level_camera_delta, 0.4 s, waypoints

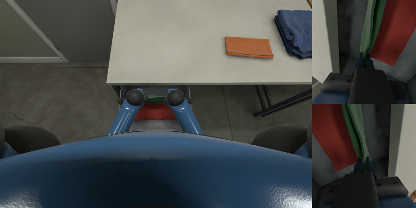R 84 746 327, 0 91 41, -1 -41 91, 12. L -90 747 326, -1 92 40, 1 40 -92, 9. Base. Head 0 69. Camera 1525, 0 93 36, 100 0 0

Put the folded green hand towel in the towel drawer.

R500537464500500500496 L499536465500500500496 B500500500
